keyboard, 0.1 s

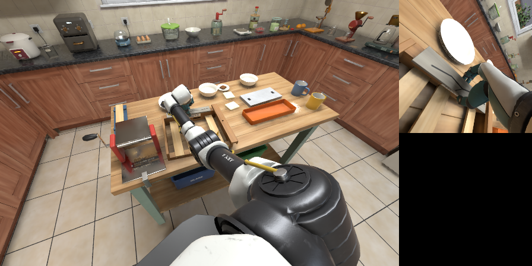R -67 585 705, 27 96 7, -24 0 97, 41, tips 15 18 124, 24 74 126, 7 74 125, -10 42 56, -22 42 51. Base. Head -41 48. Camera 656, 0 74 67, 100 0 0

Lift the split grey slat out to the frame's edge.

> r2 z6 thumb 0 -3 0 index 0 3 0 middle 0 2 0
